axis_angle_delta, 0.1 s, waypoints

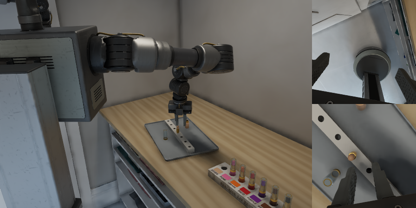R 455 -434 93, 17 -2 -98, -10 -99 0, 27. L 579 257 435, 0 0 -100, 0 -100 0, 110. Camera -713 -467 675, 92 12 -38, 11 -99 -5

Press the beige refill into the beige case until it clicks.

right position: 1.6 1.8 -0.6; rotation: -0.40 -0.91 -0.08 0.2
left position: -0.1 0.0 -0.1; rotation: -0.04 0.01 1.00 0.7
